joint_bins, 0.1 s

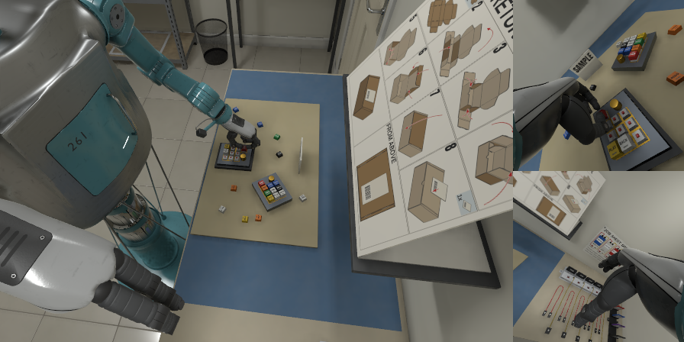R joints 126 54 -80 97 -92 97 -137, 472 -287 529, 0 0 -100, 100 0 0, 96, tips 15 -12 123, 21 106 124, 4 106 125. L joints -6 30 -18 126 0 -78 45, 370 260 38, 0 0 -100, -97 -23 0, 1, tips 18 -35 105, 19 -59 107, 6 -43 72. Torso joints 405. Base. Camera 628 -307 818, -20 52 -83, 95 32 -3

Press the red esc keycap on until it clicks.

128 128 128 128 128 128 128 255 128 128 128 128 128 128 128 128 128 139 131 120 123 143 135 111 51 128 129 128 128 128 128 128 128 128 128 128 128 128
